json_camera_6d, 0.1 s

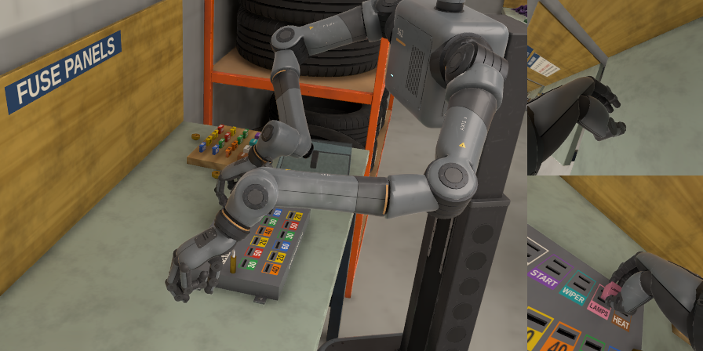R -76 72 1560, -4 89 46, -96 -16 23, 23, tips 17 27 123, 25 67 125, 6 67 124, -13 42 57. L -123 207 1112, -4 89 45, 94 -12 32, 30, tips 17 -24 124, 26 -70 125, 6 -70 124, -13 -40 67. Base. Camera 872, 5 -88 -46
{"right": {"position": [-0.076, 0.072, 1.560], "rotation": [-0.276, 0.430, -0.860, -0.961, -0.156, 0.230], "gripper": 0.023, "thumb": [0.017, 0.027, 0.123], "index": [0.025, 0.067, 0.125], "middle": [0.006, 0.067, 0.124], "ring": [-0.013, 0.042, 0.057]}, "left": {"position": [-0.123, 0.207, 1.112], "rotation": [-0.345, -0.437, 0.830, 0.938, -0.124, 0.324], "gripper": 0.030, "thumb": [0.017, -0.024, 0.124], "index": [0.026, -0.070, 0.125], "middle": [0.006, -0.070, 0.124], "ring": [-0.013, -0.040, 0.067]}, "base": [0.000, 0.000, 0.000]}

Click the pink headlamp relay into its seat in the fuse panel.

{"right": {"position": [-0.076, 0.084, 1.565], "rotation": [-0.284, 0.419, -0.862, -0.958, -0.158, 0.238], "gripper": 0.009, "thumb": [0.023, 0.067, 0.104], "index": [0.023, 0.042, 0.116], "middle": [0.006, 0.047, 0.115], "ring": [-0.013, 0.042, 0.057]}, "left": {"position": [-0.123, 0.207, 1.113], "rotation": [-0.345, -0.437, 0.831, 0.938, -0.123, 0.324], "gripper": 0.031, "thumb": [0.017, -0.023, 0.124], "index": [0.025, -0.071, 0.125], "middle": [0.006, -0.070, 0.124], "ring": [-0.013, -0.040, 0.067]}, "base": [0.000, 0.000, 0.000]}
